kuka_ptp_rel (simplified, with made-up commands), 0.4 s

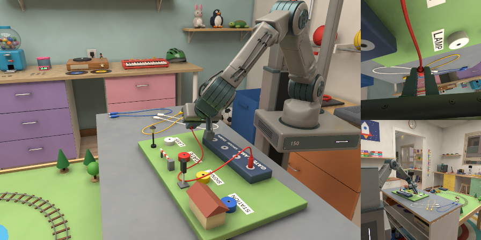R joints 48 41 -5 87 -42 77 -41, 266 -500 856, -70 -22 -68, 19 -97 12, 12. Torso joints 378. Base. Camera 1052 -601 1187, -93 8 -37, 8 100 0

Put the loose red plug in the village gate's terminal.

PTP_REL {A1 -5.85, A2 -7.73, A3 -4.96, A4 7.61, A5 -4.87, A6 -13.00, A7 26.57}
GRIP(0.5)
